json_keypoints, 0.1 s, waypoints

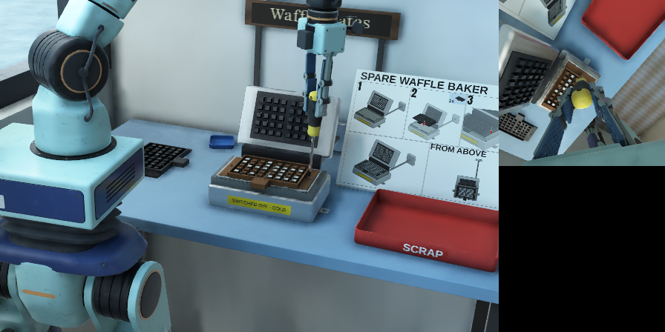R 437 -365 255, 0 1 -100, -71 -71 0, 31. Base. Camera -1012 -571 713, 90 22 -39, 25 -97 4
{"arm": {"points": [436.9, -365.8, 375.2, 455.0, -347.2, 255.3, 419.0, -383.0, 255.1]}, "base": [0.0, 0.0, 0.000]}

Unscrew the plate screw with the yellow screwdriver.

{"arm": {"points": [437.0, -368.4, 371.2, 433.0, -347.5, 251.3, 439.7, -388.2, 251.1]}}
